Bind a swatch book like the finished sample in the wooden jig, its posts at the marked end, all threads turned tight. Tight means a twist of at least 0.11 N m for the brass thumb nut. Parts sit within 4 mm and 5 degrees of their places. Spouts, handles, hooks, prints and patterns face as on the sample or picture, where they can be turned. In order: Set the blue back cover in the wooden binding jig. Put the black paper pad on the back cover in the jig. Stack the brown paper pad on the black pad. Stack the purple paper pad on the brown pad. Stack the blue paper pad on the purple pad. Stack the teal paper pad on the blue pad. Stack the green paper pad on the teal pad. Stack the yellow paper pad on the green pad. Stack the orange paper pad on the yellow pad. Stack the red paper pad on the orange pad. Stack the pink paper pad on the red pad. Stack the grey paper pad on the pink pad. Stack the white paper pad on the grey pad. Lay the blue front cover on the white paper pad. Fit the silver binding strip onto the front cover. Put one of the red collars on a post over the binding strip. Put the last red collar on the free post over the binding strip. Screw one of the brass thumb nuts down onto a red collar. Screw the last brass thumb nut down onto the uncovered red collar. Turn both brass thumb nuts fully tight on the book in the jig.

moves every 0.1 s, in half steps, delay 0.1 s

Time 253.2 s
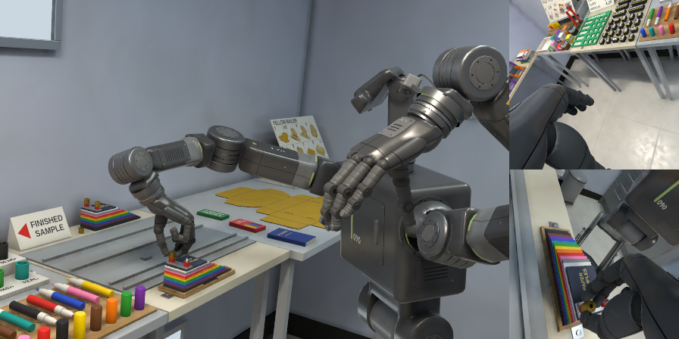C511 R467614587501600500594499534009t515531625i524556626m506556626r490540566l478539559e488562636 L544549447500600500595500531096t515512623i521394624m504394625r487393622l472396602e629545468

R498500505501546502500t501509498i499496498m500498498r500500499l501500499e500494527
R500500504500568500500t501513496i499494497m500497497r500500497l501500497
R502498504500590500500t501509498i499495498
R502498504500604500500t502509498m500495498r500500497e506496593
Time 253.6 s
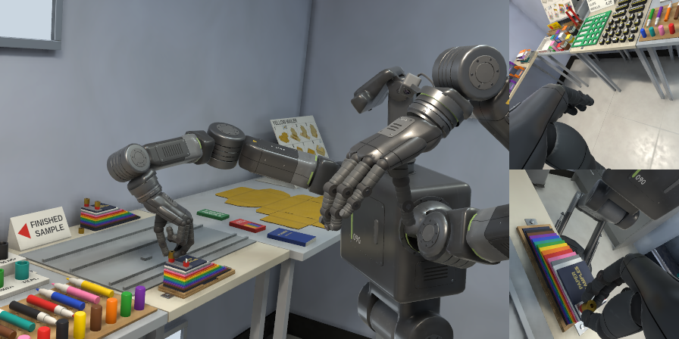C511 R467614587501600501600500491007t514534624i524555625m506557625r490540563l479539557e488561645 L544549447500600500595500531096t515512623i521394624m504394625r487393622l472396602e629545468

R502498504500612500500t503510497r500500497l500500498
R502498504498614501500t503511497i499495498l500500498
R502498504498616501500m500494497r500500497l500500498
R502498504500614500500r500500497l500501498
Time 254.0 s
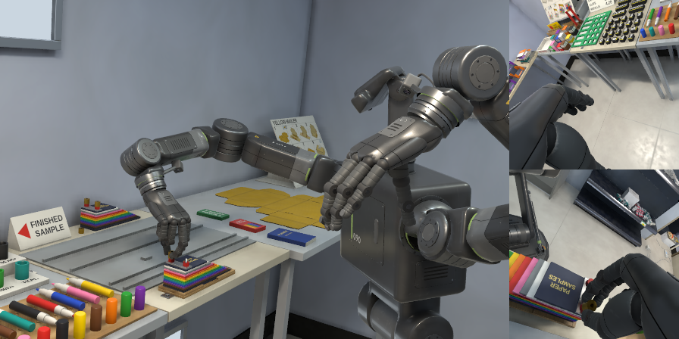C511 R467614587500600500564500423007t514534624i524555625m506557625r490540561l479539555e492560666 L544549447500600500595500531096t515512623i521394624m504394625r487393622l472396602e629545467

R502498504500612500500
R503498505498610501500t503510497r500501498l500501498e544450567
R503498505498600501500
R504498504498588501500
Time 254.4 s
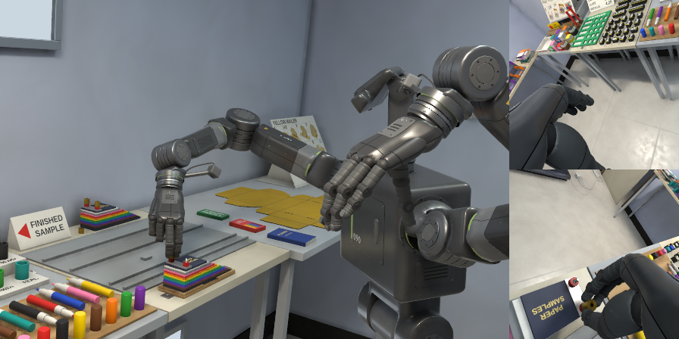C511 R467614587501600500495500400007t515535624i525555625m507558625r490541558l479541553e499551679 L544549447500600500595500531096t515512623i521394624m504394625r487393622l472396602e629545467

R504498503498580501500t503509497i498494498m499493497r499501498l500501498e537414489
R504498503501572502500
R504498503501566502500
R504498503500560500500r500502499e536412438
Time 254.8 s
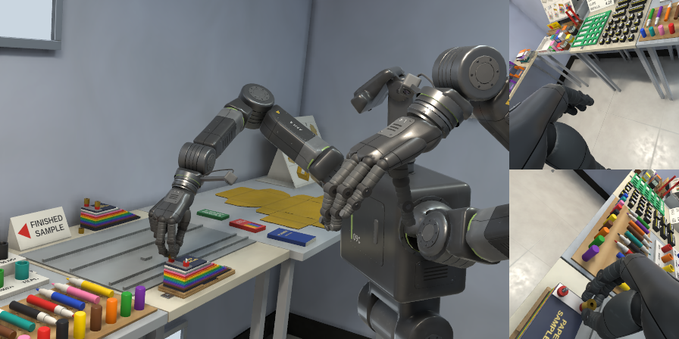C511 R467614587500600500447500415006t515535624i524556625m506557625r490541556l478542551e507533674 L544549447500600500595500531096t515512623i521394624m504394625r487393622l472396602e629545467

R504498504500560500500e524442450
R503498505500566500500e505480469
R502498504501572502500e486508480
R502498504501580502500e471526478
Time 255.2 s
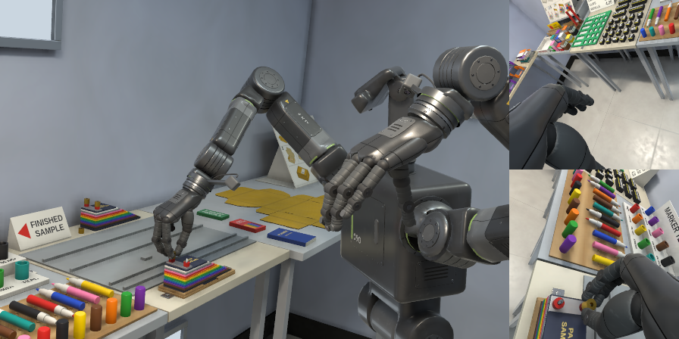C511 R467614587501600500415500447006t516535624i524556626m506557625r490543556l478542551e508527667 L544549447500600500595500531096t515512623i521394624m504394625r487393622l472396602e629545467

R502498504501592502500e458540465
R502498504501604502500e452544443
R502498504501612502500t501509497i498492497
R501498502502614499500
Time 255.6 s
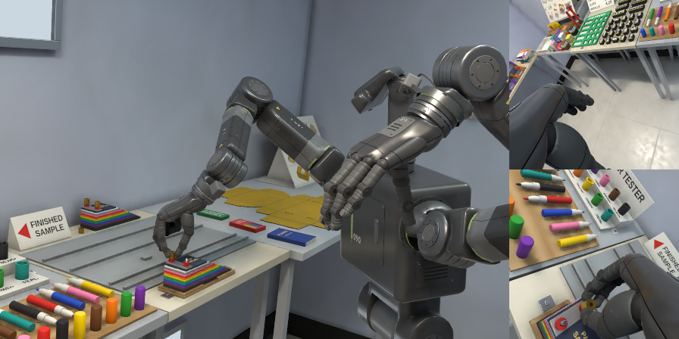C511 R467614587500600499401500513006t516535624i524556626m506556625r490543556l478542551e500534657 L544549447500600500595500531096t515512623i521394624m504394625r487393622l472396602e629545468

R501498502502614499500t500507498i498493498m500496499
R504498503500610500500t500507498i498494498m500497499e493508405
R502498504501598502500t500508498
R502498504503582501500t501509498i498493498m500496498
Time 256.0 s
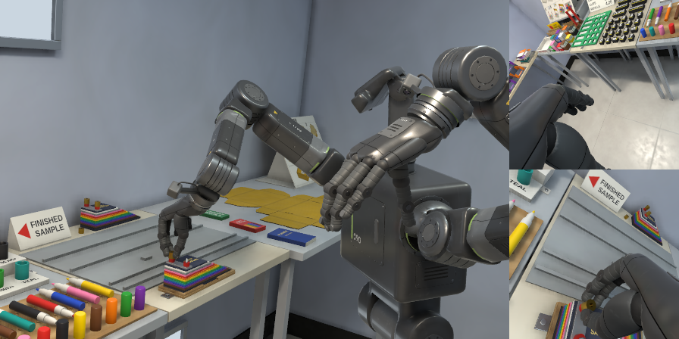C511 R467614587499600500438500578007t516534624i524556626m506556625r490543556l478542551e499535638 L544549447500600500595500531096t515512623i521394624m504394625r487393622l472396602e629545468

R502498504502562499500t501510497
R502498504500540500500t501506499i499496499m500498499
R502498504500520500500t500502499i500499499m500499499
Rt500499500i500501500m500501500
